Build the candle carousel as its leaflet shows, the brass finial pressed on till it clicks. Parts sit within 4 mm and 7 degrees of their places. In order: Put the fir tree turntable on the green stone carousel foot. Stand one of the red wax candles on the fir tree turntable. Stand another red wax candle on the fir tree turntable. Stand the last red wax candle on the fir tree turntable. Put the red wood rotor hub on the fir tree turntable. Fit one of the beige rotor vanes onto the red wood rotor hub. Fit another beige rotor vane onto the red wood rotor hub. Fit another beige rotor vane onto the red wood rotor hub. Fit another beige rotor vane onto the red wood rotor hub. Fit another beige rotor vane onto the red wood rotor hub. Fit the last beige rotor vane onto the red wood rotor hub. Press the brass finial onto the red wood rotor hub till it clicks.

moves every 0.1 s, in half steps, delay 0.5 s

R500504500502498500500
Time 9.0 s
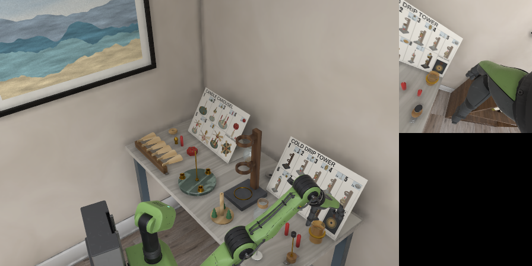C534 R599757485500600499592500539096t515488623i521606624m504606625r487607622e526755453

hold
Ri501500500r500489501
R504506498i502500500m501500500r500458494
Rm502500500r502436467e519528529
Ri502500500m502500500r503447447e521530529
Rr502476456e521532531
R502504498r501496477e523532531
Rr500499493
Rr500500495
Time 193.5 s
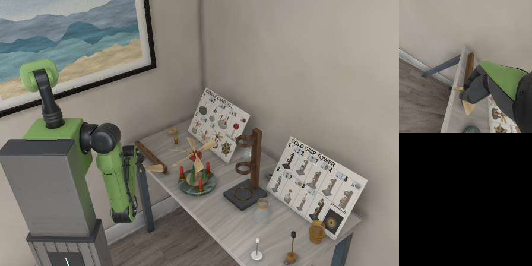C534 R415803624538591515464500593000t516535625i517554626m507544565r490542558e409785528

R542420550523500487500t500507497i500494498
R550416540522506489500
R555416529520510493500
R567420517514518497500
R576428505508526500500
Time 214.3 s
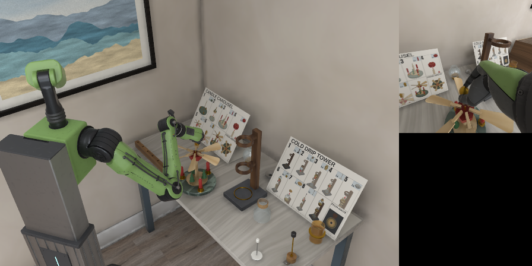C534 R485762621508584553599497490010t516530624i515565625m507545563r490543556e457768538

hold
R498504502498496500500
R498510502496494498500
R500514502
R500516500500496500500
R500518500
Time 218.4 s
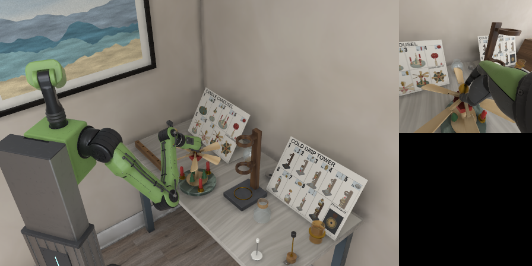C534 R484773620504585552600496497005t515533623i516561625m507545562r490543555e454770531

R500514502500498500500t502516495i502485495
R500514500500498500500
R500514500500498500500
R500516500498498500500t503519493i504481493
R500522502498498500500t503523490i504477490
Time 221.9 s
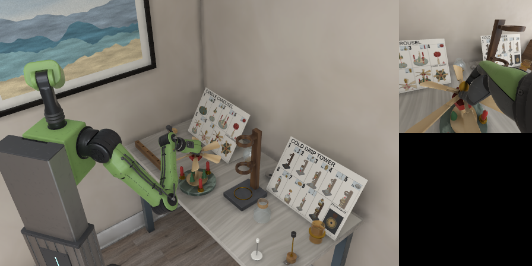C534 R483777620504584555600494503002t519537623i516562625m507546562r490543556e453770526

R502516506492504506500
R500508504494504506500
R500500504496504504500
R500494504498504504500
R498492502498502502500
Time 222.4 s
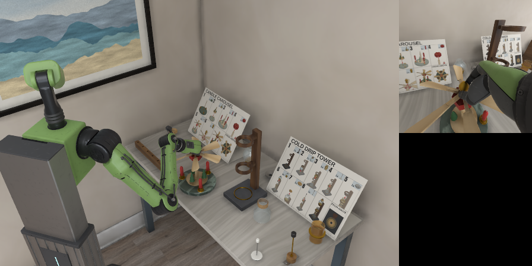C534 R483777620504584555600494503002t519537623i516562625m507546562r490543556e454771526

R498494502
hold
hold
R500502500
R500504500t500525489i505473488
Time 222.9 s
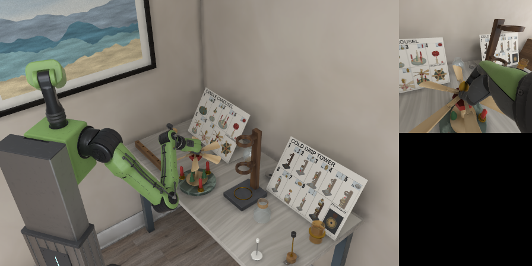C534 R483776620503585552600496500002t519537623i515562625m507546562r490543556e453771529

R500504500t500509497i502490497
Rt500499500i500501500
Rt500498500i500502500
Rt500498500i499503500
Rt500497500i500504500
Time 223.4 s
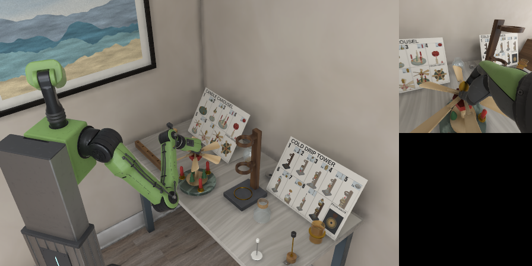C534 R483776620503585552600496500002t519537623i516562625m507546562r490543556e453771529

Rt498489500i499509500m500499505r500498504
Rt497489501i500507500m500499506r500499505
Rt497492501i500503500m500498508r500499505
Rm500499507r500499506
hold
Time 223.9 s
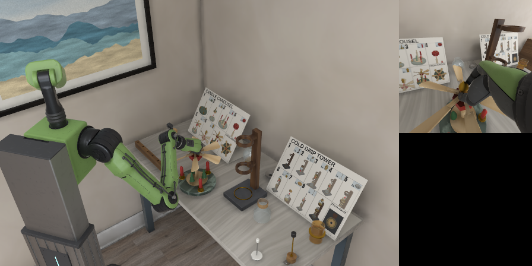C534 R483776621503585552600496500008t519533623i515565625m507546562r490543556e453771529

R500488500500504502500m500500503r500499504
R500476500500510504500
R500468502498510506500m500500501
R500472502498510504500
R500482502
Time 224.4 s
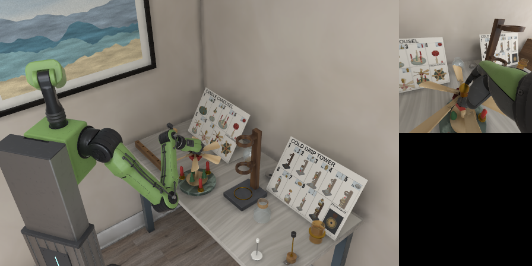C534 R483776620503585552600496500020t516522624i515571625m507543572r490541564e453771529

R500494500500502502500
hold
Rt500504500i500498500
Ri500497500
Rt500504500
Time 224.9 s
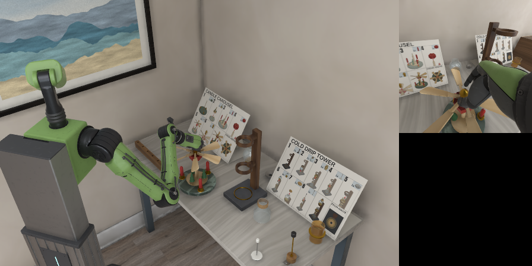C534 R483770621504586551600500492020t516522624i515571625m507543574r490541566e454770535

Rt500504500i500497500
Rt499504500i499497500
hold
Rt500504500i500497500
Rt500503500i501496500
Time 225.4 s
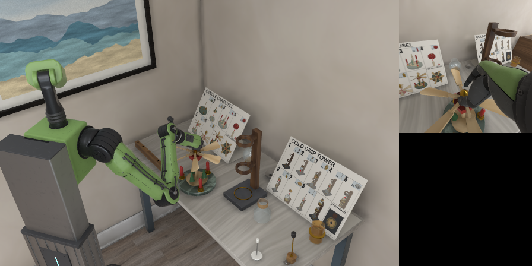C534 R483770621504586551600500492015t516526624i515568625m507543574r490541566e454770536

Rt500503500
Rt500504500i500496500
Rt500499500i500499500
Rt501510497i501490497m499500499r500500499
Rt502519493i503482493m500500497r500500497
Rt502523491i503479492
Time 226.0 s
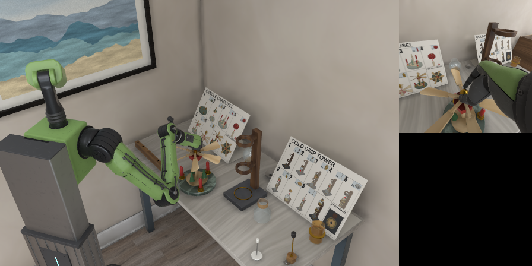C534 R483770621504586551600500492007t515532624i516564625m507543574r490541566e454770536

Rt502522491i504480492m500500497r500500497
Rt501521491i504478491m500500497r500500497
R500506498t500514495i503485494m500500497
Rt499508497i499491496m500500497r500500497
Ri498496498m500501498r500501498
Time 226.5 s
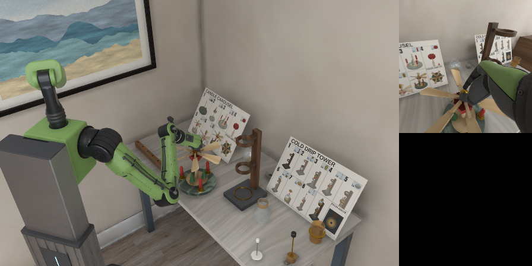C534 R483769621504586552600500492000t516537623i516560624m507543571r490541563e454770536

Rt500506498i499494498r500501499
Rt500508497i500492497
Rt501509497i501491497r500500501
Rt501510496i501490496m500500501
R500508494t501511496i501489496
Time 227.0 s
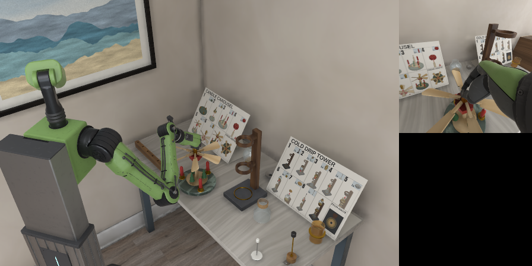C534 R483769621504585552600500492000t516542621i518554622m507544567r490541559e454770536

R500498496t501512495i502488495
R500488496498502500500t501513495i502487495
R498478494t502515494i503485493m500500499r500500499
R498472490500504500500t502516493i502484492
R498474490500506500500t499495503i497504502m500499507r500499506
R498480490500506500500t498496503i494503502r500499507
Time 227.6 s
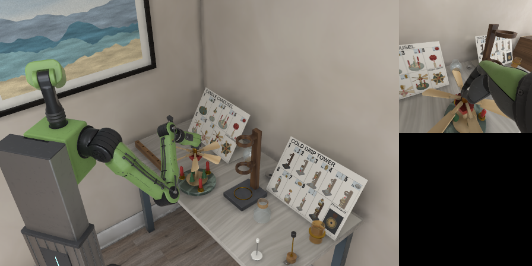C534 R483768622504585552600500492000t516543621i517553623m507544567r490541560e454770537

R500488492t499498502i498502502
Rt500502501i500498501
Ri500496500
Ri500495500
Rt502515494i503485494m500500499r500500499
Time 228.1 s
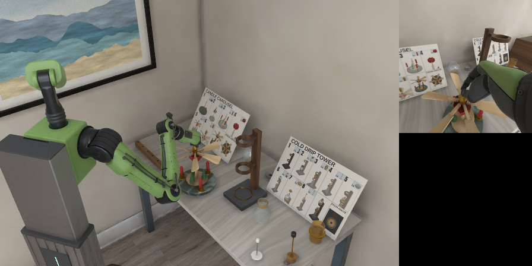C534 R483763619506586551599500489000t515542623i517554624m507543570r490541562e456768539

Rt504530486i506471485m500500497r500500497
Rt503527487i505474486
Rt501508495i501492495m500500499r500500499
Rt501485500i499514500m500500502r500500502
Rt501475500i498523501r500500503
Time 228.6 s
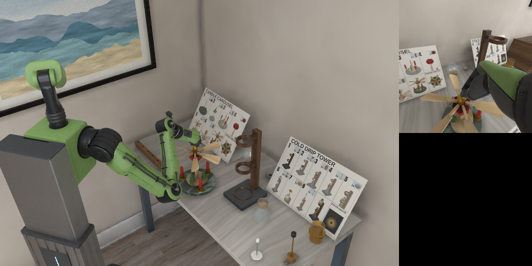C534 R483762619507586551599499488000t515541625i516553626m507543574r490540566e457768539

hold
hold
Rt500495500
hold
hold
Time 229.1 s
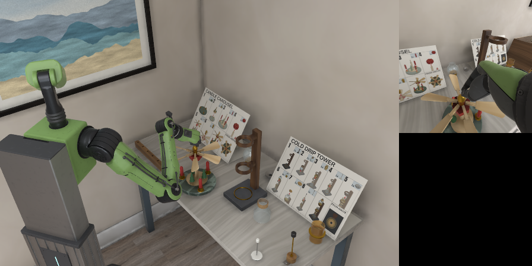C534 R483762619507586551599499488000t515539623i517556624m507543573r490540565e457768539

Rt500501500i500500499
R500506502i500499499
R502518504500496500500
R502532506500494500500t500501501i500499500
R502538506500494500500
R500536506500494500500t500504500i500496500
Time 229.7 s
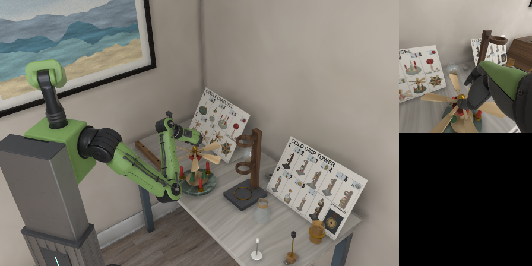C534 R483762619507586551599499488025t515519624i515575626m507543574r490540566e457768539

R500532504500494500500t500505500i500495500
R500526504t500505500
R500514502t500504500i500495500
Rt500504500i500495500
Rt500505500i500495500
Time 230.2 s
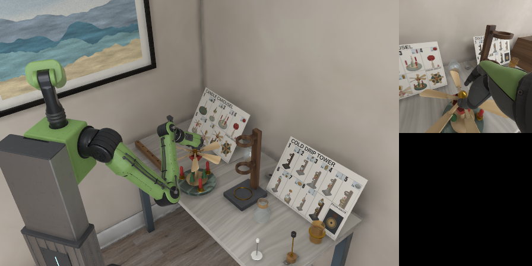C534 R483770620505586551600499492023t515521625i515573625m507543574r490540566e455770535

Ri500495500
Rt500502499i500498499
Rt501508498i501491498m500500499r500500498
Rt501514496i502486496m500500497r500500497
Rt502517495i503483495
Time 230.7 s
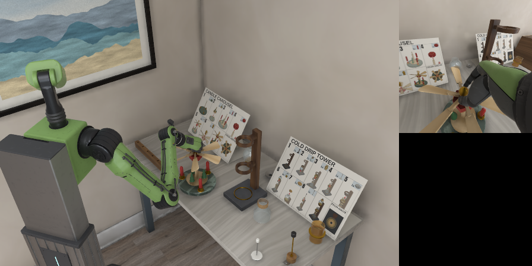C534 R483773620504586551600500494012t515527625i515566626m507543574r490540566e454771533

Rt502518495i503483495m500500497r500500497
Rm500500497r500500497
R498498500i502483494m500500497
R498496500m500500497r500500497
R500494500
R500494500m500500497r500501497
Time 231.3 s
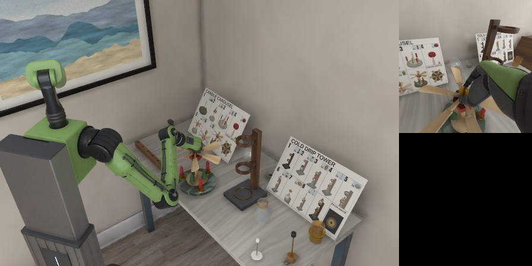C534 R484773620504586551600500494010t515529624i516564625m507543571r490540563e454771533

R498494500
hold
Rm500501498r500501498
hold
hold
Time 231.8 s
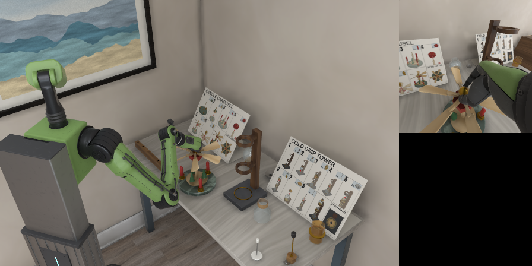C534 R484772620504586551600499493010t515529624i515564625m507544567r490541559e454770533

R500486500500502500500
R500474500500504500500
R498478500
hold
R500498500
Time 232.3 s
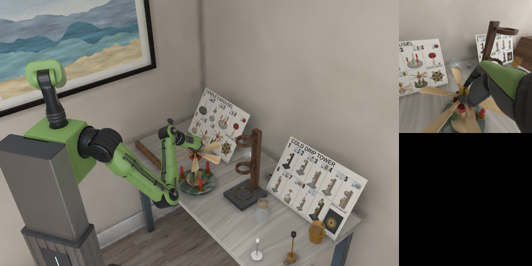C534 R483772620504586551600499493010t515529624i515564625m507545564r490542556e454770534

hold
R500500500
R500506500
R502510500502500500500
R502514500
R500514500
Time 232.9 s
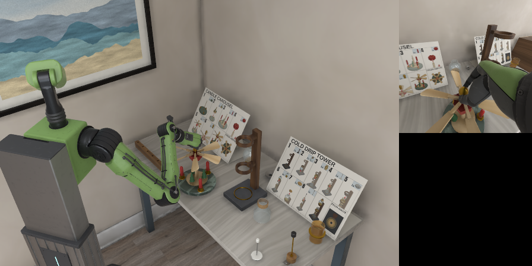C534 R483768620505586551600499492011t515529624i515564625m507545564r490542556e455770536

R498516500500498500500
R498518500
R500514500500498500500
hold
hold
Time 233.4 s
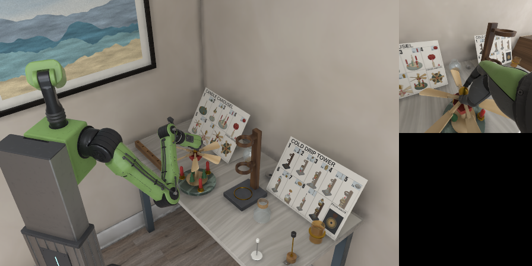C534 R484771620505585552600500492011t515529624i515564625m507545564r490542556e454770534

Rt502522493i503479493r500501500
Rt502521493i503480493
Rt500507498i501493498r500500501
Rt500499500i500501500r500499500
Rt500497500i500502500
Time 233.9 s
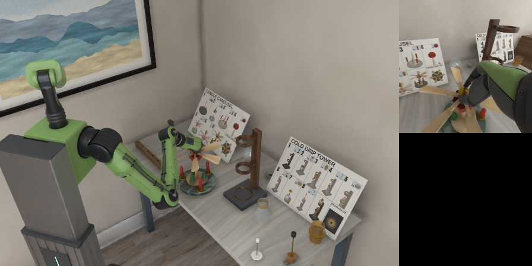C534 R484773620504585552600500493010t515529624i515564625m507545564r490542556e454771533

Rt500497500i500503500
Rt500496500i500504500
hold
Rm500499504r500499504
R500498500i500501500m500500506r500499505
R498484500500502500500m499500506r500499505
R496468500500504500500m499500506r500499506
R496460500500504500500m500499504r500499505
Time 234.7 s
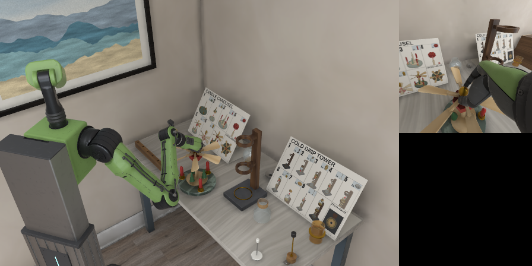C534 R484773620504585552600500493017t515525624i515568625m507545564r490542556e454771533

R498464500500504500500m500499503
R500478500m500500502r500500502
R500492500
hold
Rt500504500i500495500
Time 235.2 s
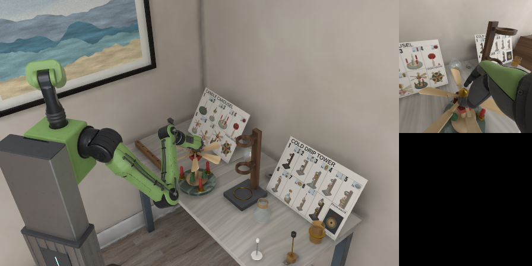C534 R483769620505585552600500492019t515523624i515570625m506544571r490540563e455770536

Rt500505500
Rt500505500i500495500
Rt500504500i500494500
Rt500504500i500494500
Rt500504500i500494500
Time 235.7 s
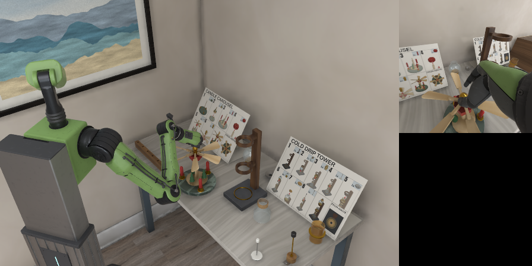C534 R483765620506585552599500490018t515524624i515570626m506543574r490540566e455769538

Rt500504500i501494500
Rt500504500i501494500
Rt500504500i501494500
Rt500504500i501494500
Rt500505500i501495499
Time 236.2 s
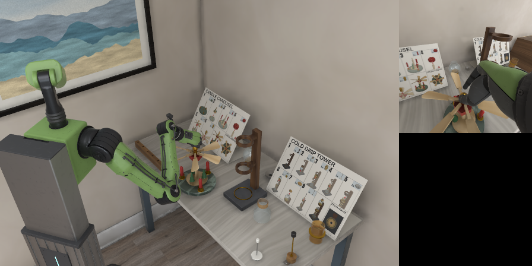C534 R483765620506585552599500490006t515531624i515561626m506543574r490540566e455769538

Rt499505500
Rt500505500i500498500
Rt500505500
Rt500506498i500495498
Rt502518493i503481493m500500498r500500498
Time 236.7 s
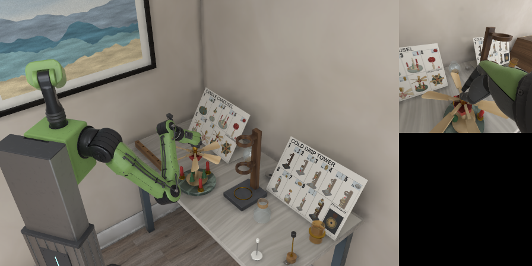C534 R483765620506585552599500490000t515537624i517552626m506543574r490540566e455769538

Rt501511496i502488496m500500497r500500497
Rt501504499i501495499m500500497
Rt500502500i500499500m500500497r500500497
Ri500501500r500501498
Rt500505498i500499499m500500501r500501500
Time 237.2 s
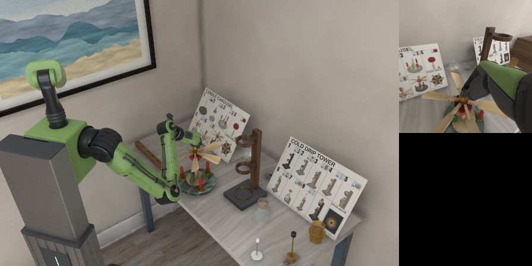C534 R483765620506585552599500490000t515541624i517551625m506543574r490540566e455769538

Rt501506498i501496499m500500501
Rm500500499r499500500
Rr500500499
Rr500500498
R500502502
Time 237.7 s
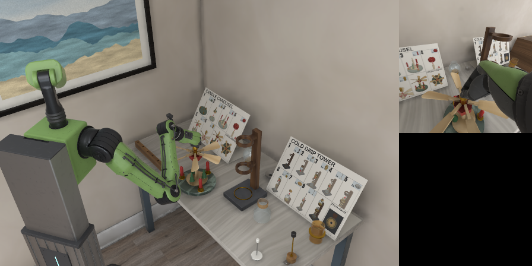C534 R483765620506585552599500490000t514540625i517552626m506543570r490541562e455769538

R500508502m500500499
R500512500500498500500
R500512500
R500510500
R500514502500498500500t501508497i501491497m500500501r500500501
R500518502
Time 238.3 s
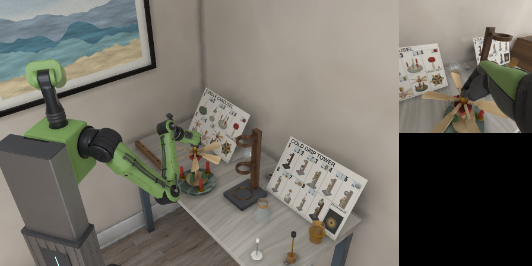C534 R483766620505585552600500490000t514541624i517552626m506543569r490541561e455769538

R502520502498498500500m500500502
R502522500r500500501
Ri501491497
Rt501509498m500500501
R502520502
